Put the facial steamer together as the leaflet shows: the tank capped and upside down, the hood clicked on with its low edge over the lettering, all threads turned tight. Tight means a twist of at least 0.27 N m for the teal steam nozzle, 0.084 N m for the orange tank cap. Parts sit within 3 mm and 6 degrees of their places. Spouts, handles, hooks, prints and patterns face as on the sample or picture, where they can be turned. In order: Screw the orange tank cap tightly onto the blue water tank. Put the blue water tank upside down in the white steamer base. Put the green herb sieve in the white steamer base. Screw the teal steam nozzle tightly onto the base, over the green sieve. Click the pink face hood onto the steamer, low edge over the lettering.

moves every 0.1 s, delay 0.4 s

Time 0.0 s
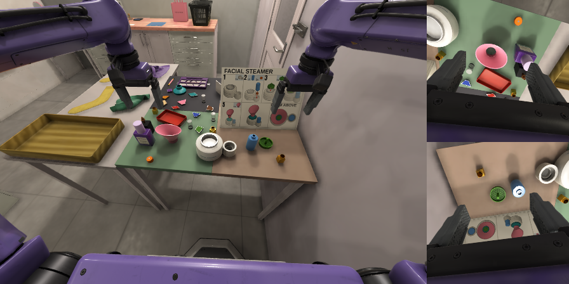C550 R561572343500600500400500504094e588512263 L443572351500600500400500504094e405520276

hold
L499502499
L497506498500499500500
L493514496500498500500
L489522494500496500500
L485532492500495500500
L481539490500493500500
L479544489500493500500e476514493
L478546488500492500460e475516493
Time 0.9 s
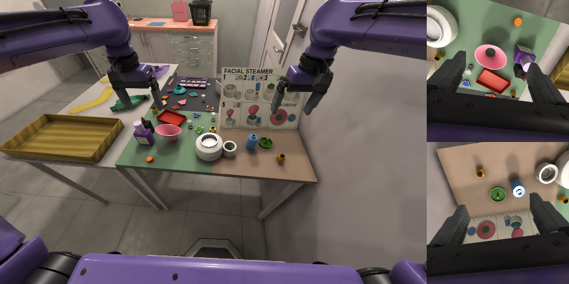C550 R561572343500600500400500504094e588512263 L442573351500600500400500503094e404521276

L478547488500493500460e475518494
L479548488500492500466e478517494
L481549489500492500500e481517496
L483550490500492500500e484517499
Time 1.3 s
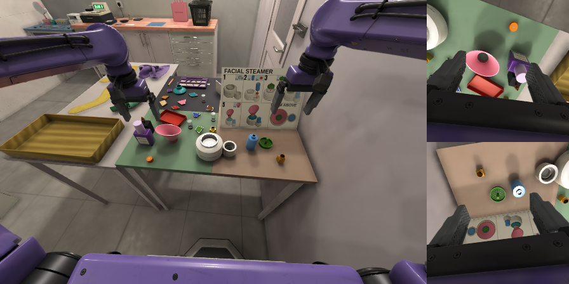C550 R561572343500600500400500504094e588512263 L437585348500600500400500497094e398523274

L487551493500493500500e487517502
L490552495500493500500
L493552496500494500500
L496551497
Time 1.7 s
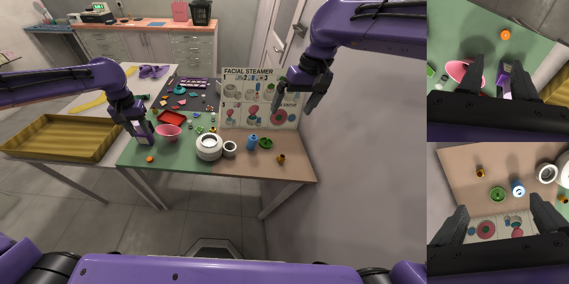C550 R561572343500600500400500504094e588512263 L430600344500600500401500488042e391529272

L498547498500497500500e498515513
L499542499
L500533499
L500524500
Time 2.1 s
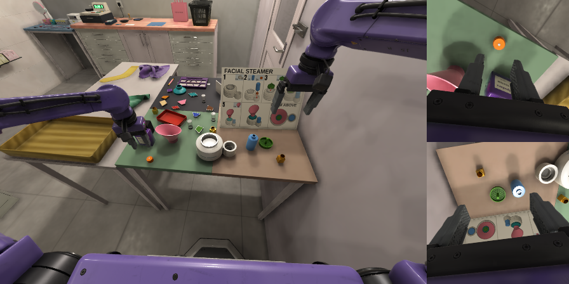C550 R561571343500600500400500504094e588512263 L427616343500600500402500481042e388534274

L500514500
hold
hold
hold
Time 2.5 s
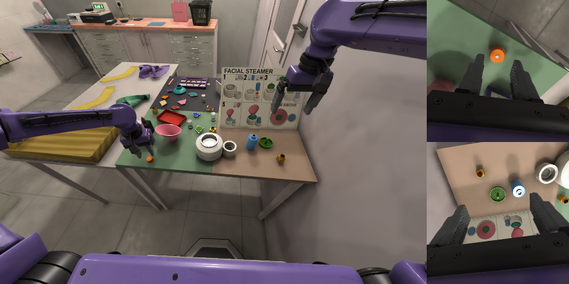C550 R561571343500600500400500504094e588512263 L426630342500600500402500478042e388538278

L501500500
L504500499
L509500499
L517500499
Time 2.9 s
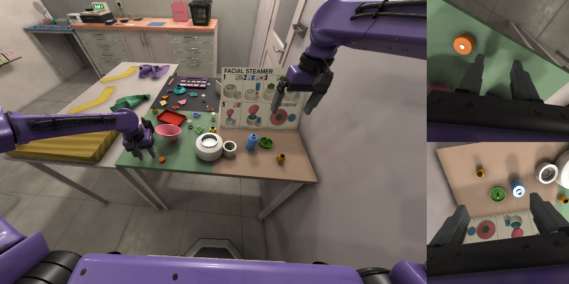C550 R561571343500600500400500504094e588512263 L426634342500600500402500478042e388539279

L525499499
L530499499e513495512
L532499499500501499500
L527500499
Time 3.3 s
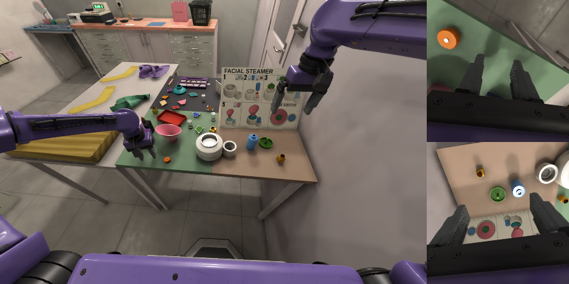C550 R561571343500600500400500504094e588512263 L427634342500600500402500478042e388539279

L520500499
L511500499
hold
hold
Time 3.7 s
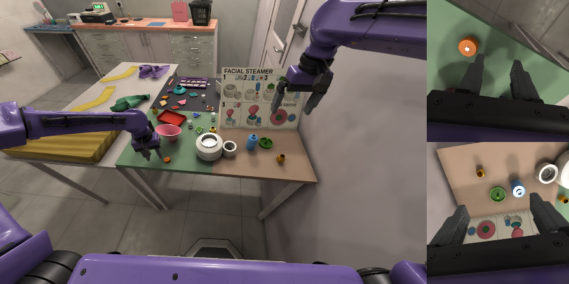C550 R561572343500600500400500504094e588512263 L435634342500600500402500478042e392537283

hold
hold
L504500500
L507500500
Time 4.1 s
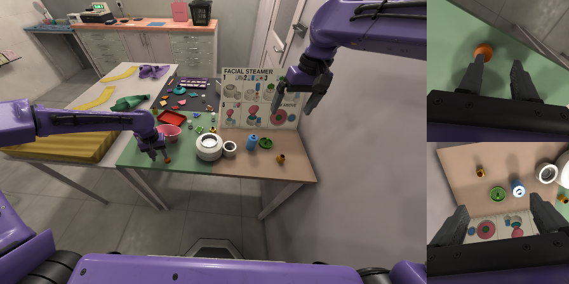C550 R561572343500600500400500504094e588512263 L440634341500600500402500479042e395537285

L512500499500499500500
L515500499
L515500499
L513500500
L508500500
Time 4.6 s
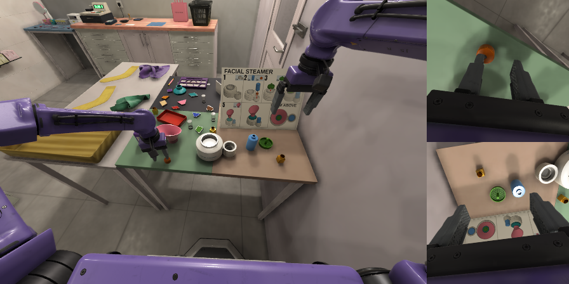C550 R561572343500600500400500504094e588512263 L442634342500600500402500479042e396536285

hold
hold
hold
L500501500
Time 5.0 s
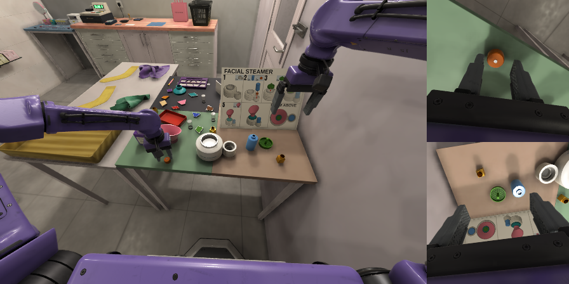C550 R561572343500600500400500504094e588512263 L446634341500600500402500478042e399535287

L500503500500500501500
L500507500
L500511500
L500513500e500507505
L500514500
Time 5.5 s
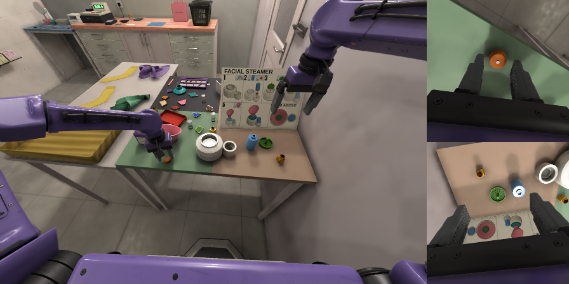C550 R561572343500600500400500504094e588512263 L447634341501600500402500478042e399535288

L500512500501500500500
L500509500
hold
L500502500
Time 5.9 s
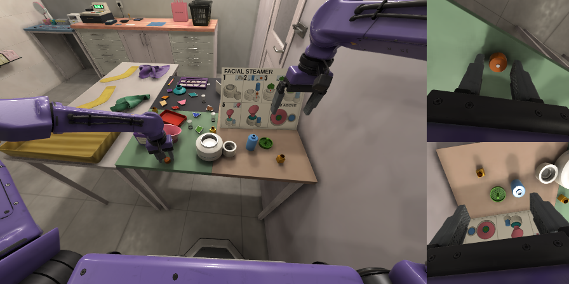C550 R561572343500600500400500504094e588512263 L447637341500600500402500478042e400536289

hold
L500500500500500500480
L500500500
hold
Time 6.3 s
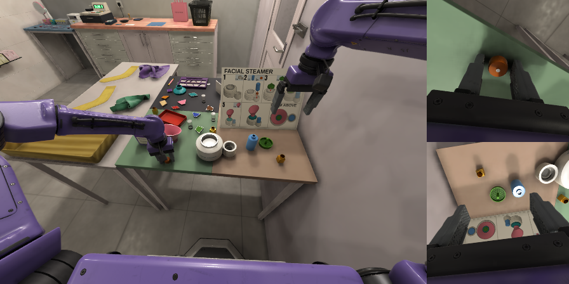C550 R561572343500600500400500504094e588512263 L447640341500600501402500478042e400537290

hold
hold
hold
L500496500
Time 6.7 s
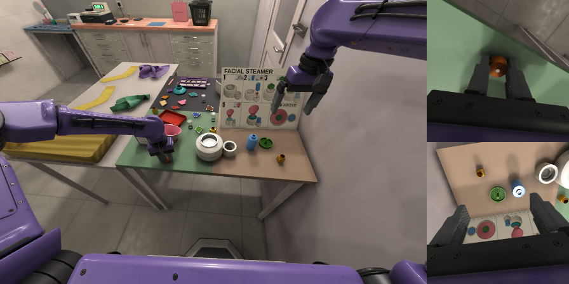C550 R561572343500600500400500504094e588512263 L447640341500600501402500478028e400538290

L500490500
L500479500500499500500
L500469500500498500500
L502459500500492500500e498484485
L504452500500484500500
L509449501500473500500
L514449502499464500500
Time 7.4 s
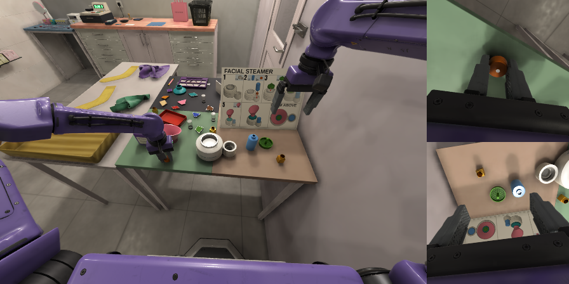C550 R561572343500600500400500504094e588512263 L447637341500600501403500478028e400536289

L522452503499457500500e529469489
L528455504500453500500e535470491
L534460505500451500500e541472493
L538463506500451500500e546474493
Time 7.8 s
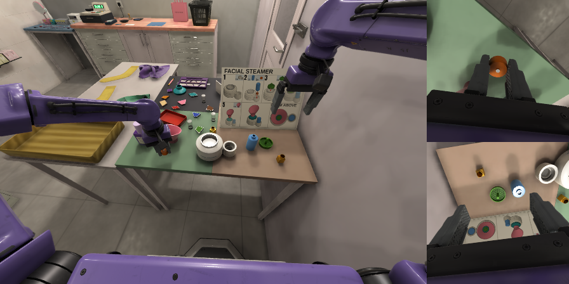C550 R561572343500600500400500504094e588512263 L448622342500600501408500460028e401530284

L540466506500451500500e549477494
L541468506500453500500e548481494
L537471505501457500500e543485494
L532476504500463499500
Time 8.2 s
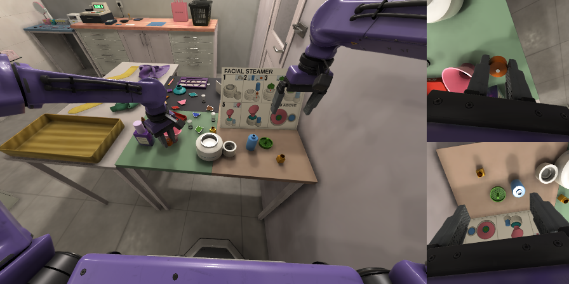C550 R561572343500600500400500504094e588512263 L457608343499600500440500420028e411520280

L523482503500472499500
L516488502500481499500
L509493502
L504497501
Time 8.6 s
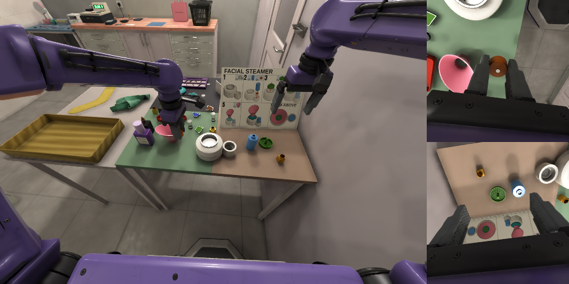C550 R561572343500600500400500504094e587512263 L469598345499600500486500401028e426513279

L501499500500498500500
hold
hold
hold
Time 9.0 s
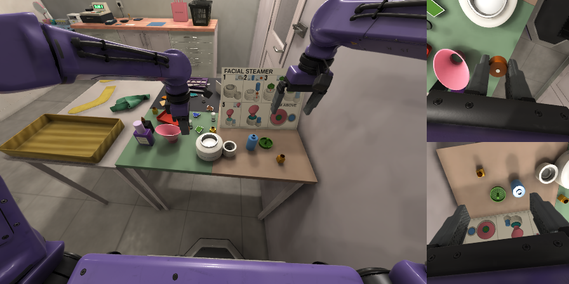C550 R561572343500600500400500504094e588512263 L475594345500600500507500400028e433512277

B500500502
B501500507
B502500516
B503500526
R498500501 L498500501 B504500535
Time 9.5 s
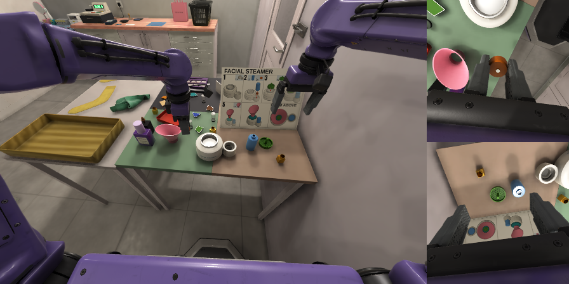C550 R561572343500600500400500504094e588512263 L475594345500600500508500400028e434511277

B505500543
B506500551
L499500500 B507500558
R499500500 B508500565
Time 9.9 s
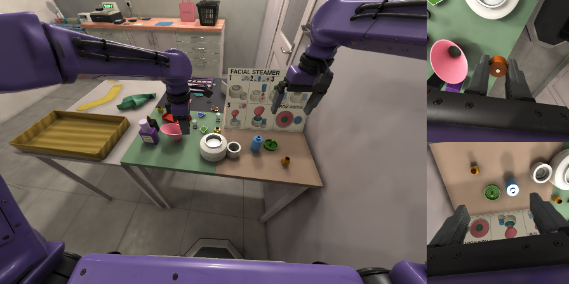C550 R561572343500600500400500504094e588512262 L475594345499600500508500400028e434511278

B509501571
L499500500 B509501576
R498499500 B510501580
B510501583
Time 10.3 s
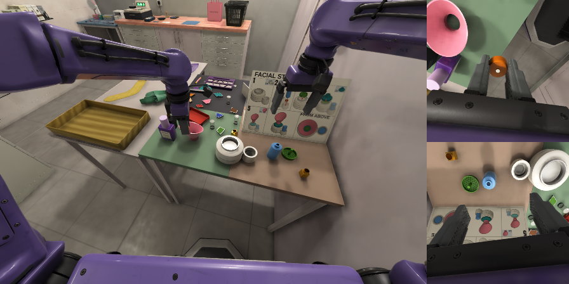C550 R561572343500600500400500504094e588512261 L474594345500600500508500400028e435511278

R499499500 L499499499 B511501587
B511501589
B511501589
B510501589
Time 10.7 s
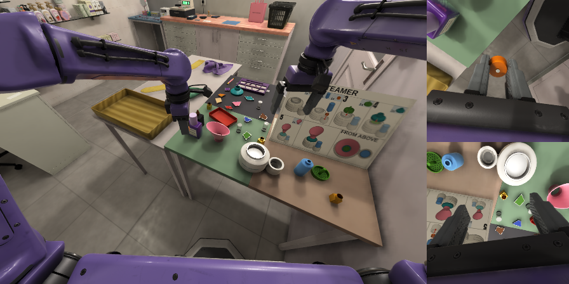C550 R561572343500600500400500504094e589512260 L474594345500600500508500400028e435511279

B510501588
B510501587
B510501583
B510501580
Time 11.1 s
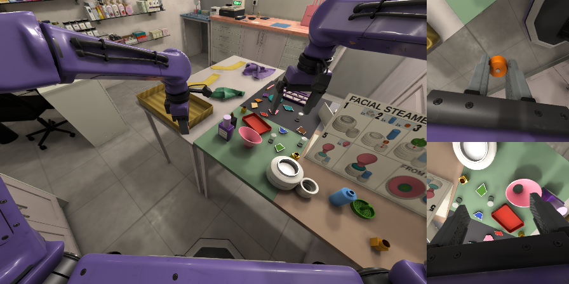C550 R561572343500600500400500504094e589512260 L474594345500600500508500400028e435511278

B510501575
B509501570
B507501563
L501500499 B506501556
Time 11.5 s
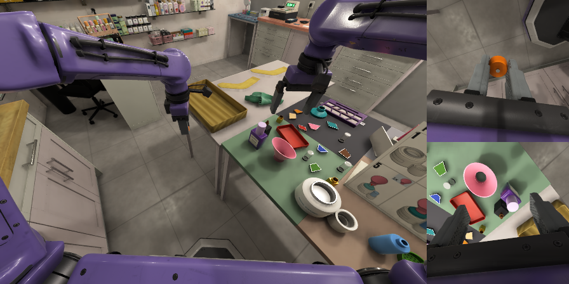C550 R561572343500600500400500504094e588512261 L474594345500600500508500400028e435511278

R501500498 B506501549
B505500541
B504500533
L501500500 B503500524
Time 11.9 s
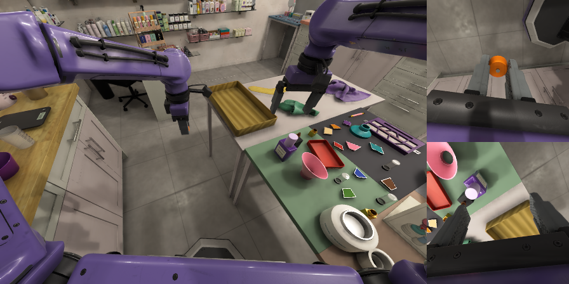C550 R561572343500600500400500504094e588512261 L474594345500600500508500400028e435511278

R501499499 B502500516
R502499499 L502499500 B502500507
B509500502
B523500500
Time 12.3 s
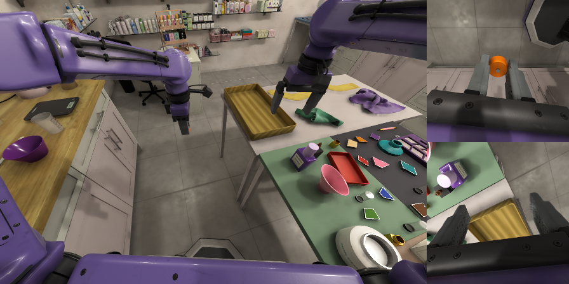C550 R561572343500600500400500504094e588512262 L474594345500600500508500400028e434511277

B539500499
B552500498
L499504506 B559500498
B559500498
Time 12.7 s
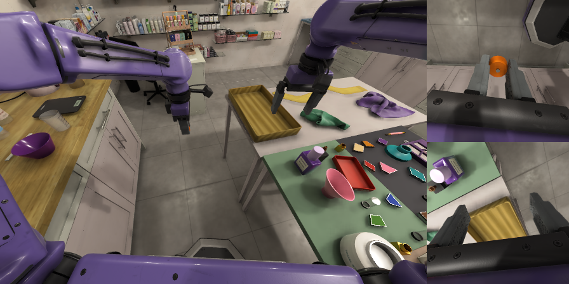C549 R561571343500600500400500504094e588512264 L475593346500600501508501400028e434512278

B553500498
B541500499
B526500499
hold
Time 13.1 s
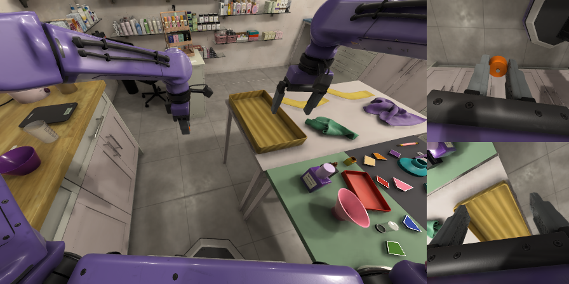C550 R562572343500600500400500504094e588512260 L475594345500600500508500400028e434511273

B501500496
B498500492
B499500485
B500500478
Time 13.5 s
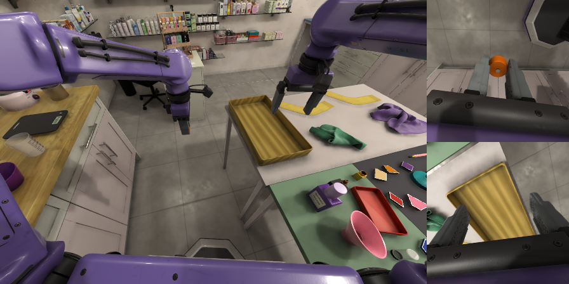C550 R561572343500600499400500504094e587512262 L475594345500600500508500400028e434511275

R501502502 L501501503 B500500471
B500500465
L502499499 B500500459
B500500454
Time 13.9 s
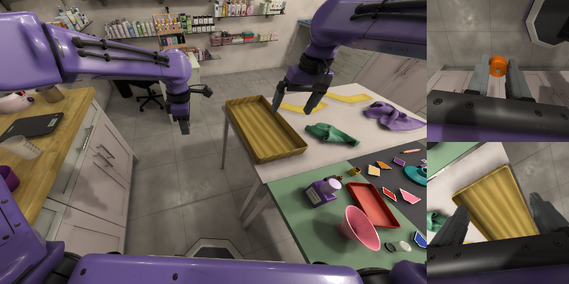C550 R561571343500600500400500504094e587512265 L475594346500600500508500400028e434511277

R501499499 B500500448
L501501501500501500500 B500500443
B500500438
B500500434
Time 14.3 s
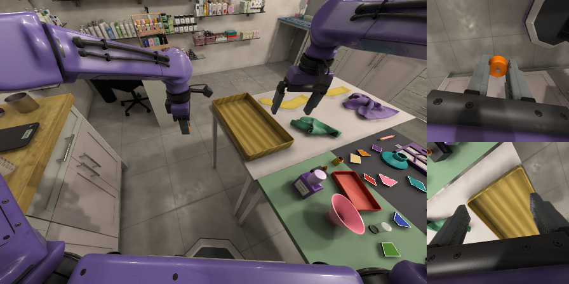C550 R562572343500600500400500504094e587512265 L475594346500600500508500400028e433511276

B500500429
L500499499 B500500425
B500500422
R501500500 B500500419
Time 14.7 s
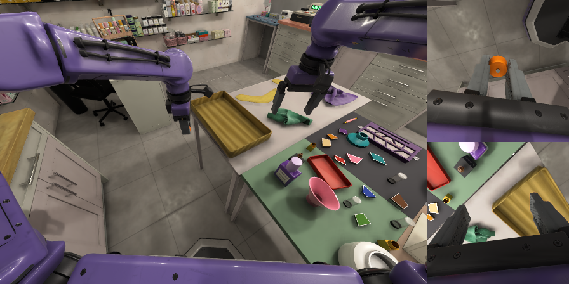C550 R562572343500600500400500504094e587512265 L475594346500600500507500400028e433512276

B501500416
R501500499 B501500413
B500500411
L501500500 B500500409
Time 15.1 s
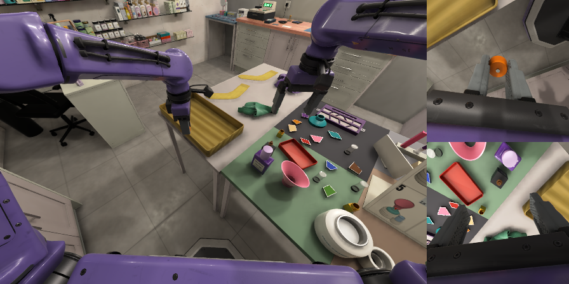C550 R562571343500600500400500504094e587512266 L475594346500600500507500400028e433512276

B500500408
B500500407
B500500407
B500500407
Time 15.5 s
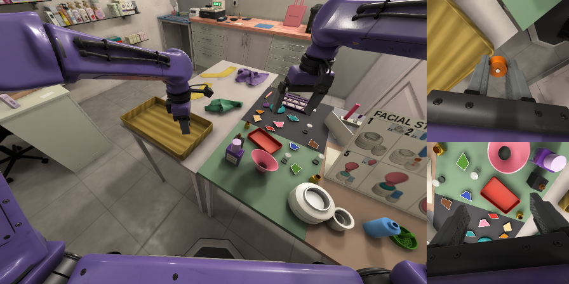C550 R562572343500600500400500504094e587512266 L475594345500600500507500400028e432512275

B500500408
B500500409
B500500410
B500500412
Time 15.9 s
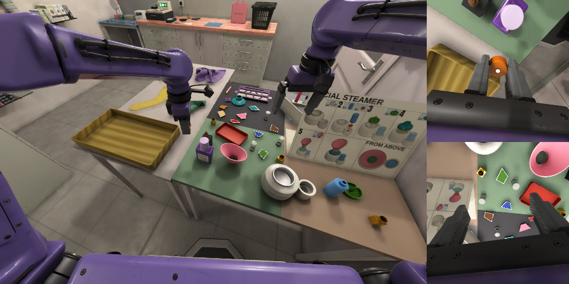C550 R562572343500600500400500504094e587512266 L475594346500600500507500400028e432512275

B500500414
B500500417
B500500420
B500500423
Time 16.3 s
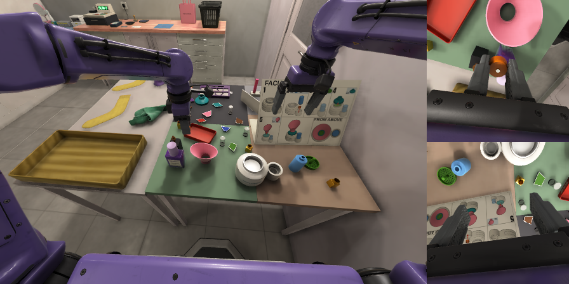C550 R562572343500600500400500504094e587512266 L475594346500600500507500400028e432512275

B500500427
L499500499 B500500431
R499500500 B500500437
B500500441
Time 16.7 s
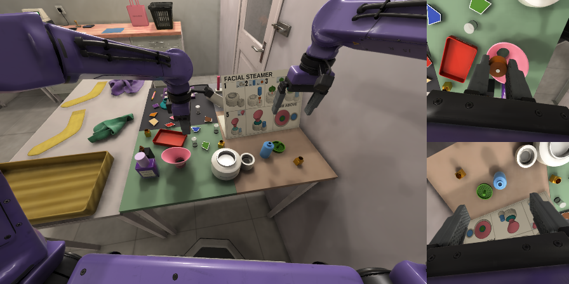C550 R562572343500600500400500504094e587512265 L475594346500600500507500400028e433512276

B500500446
B500500451
B500500457
R499499500 L499500500 B500500462
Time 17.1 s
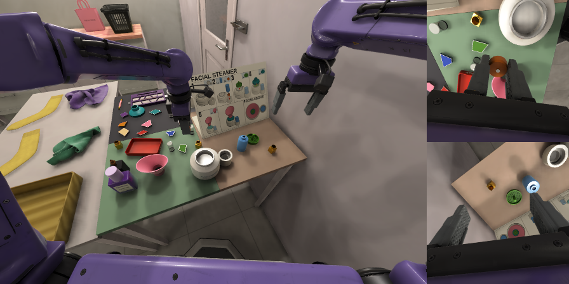C550 R562572343500600500400500504094e587512265 L475594345500600500507500400028e433512276

B500500468
B500500474
R499500500 B500500481
L499499500 B500500487
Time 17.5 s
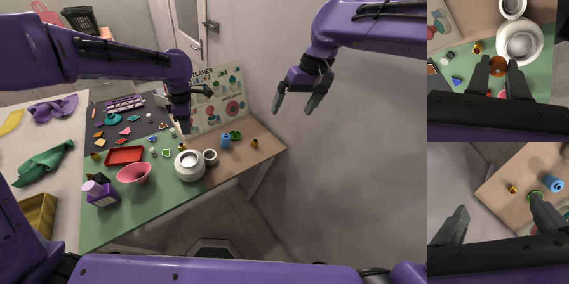C550 R562572343500600500400500504094e587512264 L475594345500600500507500400028e433511277

R498500501 L498499500500499500500 B500500493
hold
L499500500
R500500500
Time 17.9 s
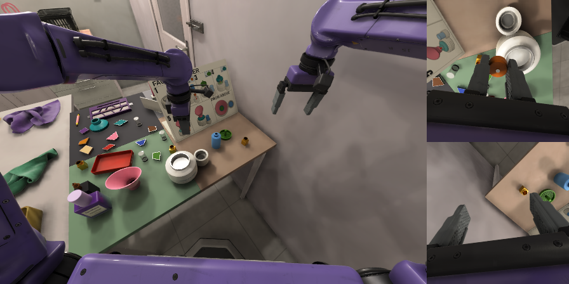C550 R562571343500600500400500504094e587512264 L475594346500600500507500400028e434511277

hold
hold
R500500500 L504502502
L509504506500499500500
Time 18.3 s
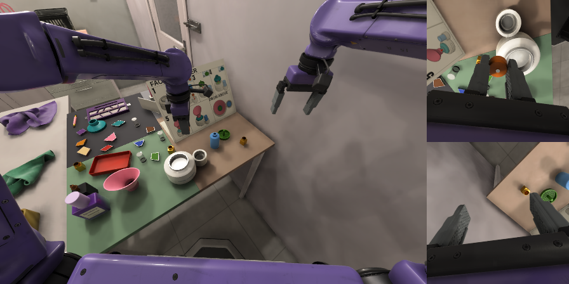C550 R561571343500600500400500504094e588512263 L475594346500600500508500400028e434511277

L517509512500498500500
L526513518500497500500
L536518525500496500500
L544522529500495499500
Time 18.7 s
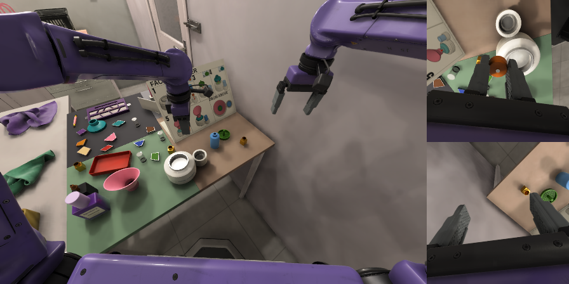C550 R561572343500600500400500504094e588512263 L475594346500600500508500400028e434511277

L546523531501494499500
L545523530501494499500
L539519526501495499500
L532516521
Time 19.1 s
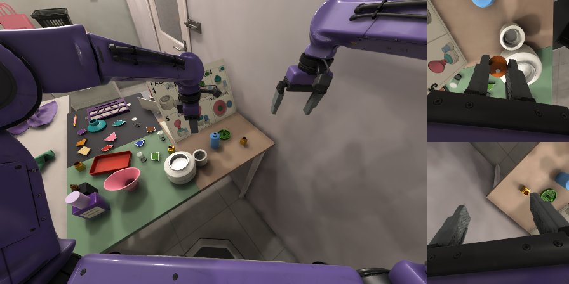C550 R561572343500600500400500504094e588512264 L483598352499600500512500401028e441515283

L523511515501497499500
L515507510
hold
L503501502
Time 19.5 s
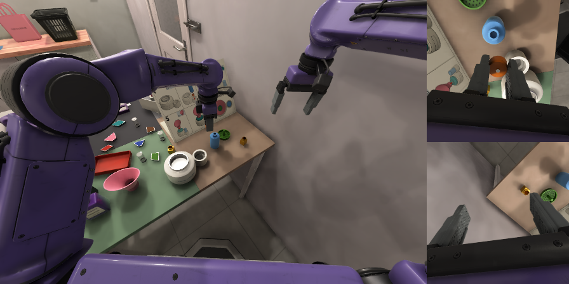C550 R561572343500600500400500504094e587512263 L497605361500600499518500402028e453525292

hold
hold
L500502500e497502503
L500505500
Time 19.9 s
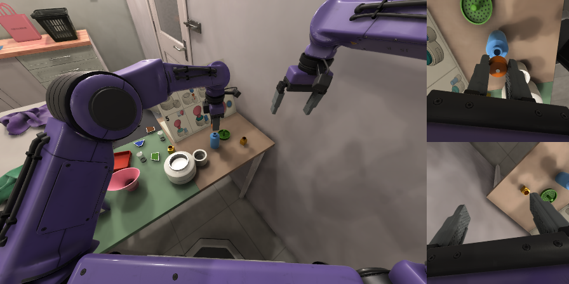C550 R561572343500600500400500504094e587512263 L502607364500600500520500402028e458531295

L499511500
L499516500
L499521500
L499523500
L499523500
